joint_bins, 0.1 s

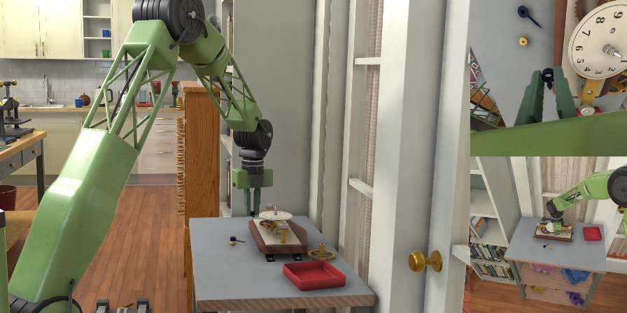R joints -9 29 106 0 44 125, 784 117 99, 0 0 -100, 90 -43 0, 17. Torso joints 535. Base. Camera -353 -889 526, 72 68 -16, 69 -72 1

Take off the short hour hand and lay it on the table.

127 130 137 128 117 126 23 128 128 128 128
